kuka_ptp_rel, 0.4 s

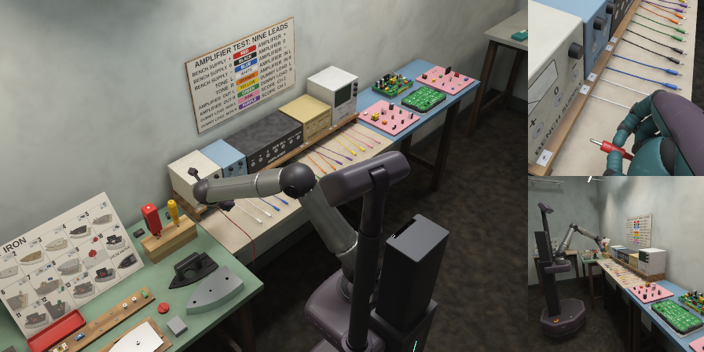R joints -26 34 -2 80 -39 65 141, 628 130 907, 41 13 -91, 0 -99 -14, 0, tips 18 35 106, 19 55 108, 7 45 63, -10 43 56, -22 42 51. Torso joints 547. Base. Camera -466 764 2113, 59 -47 -65, -66 -75 -6

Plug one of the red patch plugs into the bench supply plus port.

PTP_REL {A1 0.08, A2 -0.08, A3 0.06, A4 -0.04, A5 0.46, A6 -0.17, A7 -0.11}
GRIP(0.2)
